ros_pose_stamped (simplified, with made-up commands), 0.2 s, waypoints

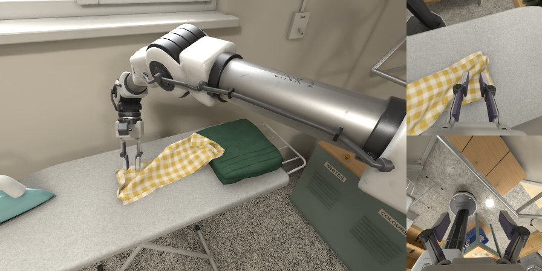R 564 -247 1330, 0 0 -100, 0 -100 0, 96. L 224 791 961, -47 -21 -86, -43 90 2, 22. Camera -125 451 1461, 72 24 -64, 35 -94 4
right_pose: {position: {x: 0.5643, y: -0.2469, z: 1.3297}, orientation: {x: 1.000, y: 0.000, z: -0.002, w: 0.000}}
right_gripper: {position: 0.0960}
left_pose: {position: {x: 0.2235, y: 0.7914, z: 0.9607}, orientation: {x: 0.215, y: -0.939, z: 0.051, w: 0.263}}
left_gripper: {position: 0.0223}

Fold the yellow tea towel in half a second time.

right_pose: {position: {x: 0.5636, y: -0.2469, z: 1.3300}, orientation: {x: 1.000, y: 0.000, z: 0.000, w: 0.000}}
left_pose: {position: {x: 0.1767, y: 0.7833, z: 0.9343}, orientation: {x: 0.043, y: -0.946, z: 0.012, w: 0.321}}
